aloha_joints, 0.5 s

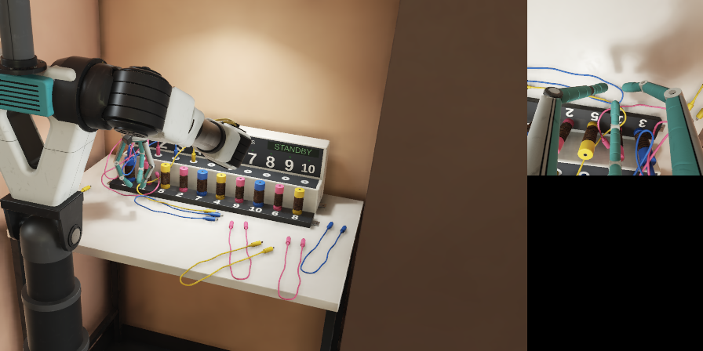R joints 58 16 -74 100 60 -101 8, 519 44 87, 0 0 -100, 35 94 0, 27, tips 0 -20 199, 17 10 199, -17 10 199. Torso joints 495. Base. Camera -886 -646 864, 88 19 -43, 25 -97 8
[1.012, 0.275, -1.292, 1.745, 1.052, -1.754, 0.133, 0.15, 0.000, -0.020, 0.199, 0.017, 0.010, 0.199, -0.017, 0.010, 0.199, 0.495, 0.000, 0.000, 0.000]

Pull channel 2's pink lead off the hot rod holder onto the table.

[1.059, 0.289, -1.383, 1.657, 0.932, -1.623, -0.154, 0.15, 0.000, -0.019, 0.199, 0.017, 0.010, 0.199, -0.017, 0.010, 0.199, 0.495, 0.000, 0.000, 0.000]
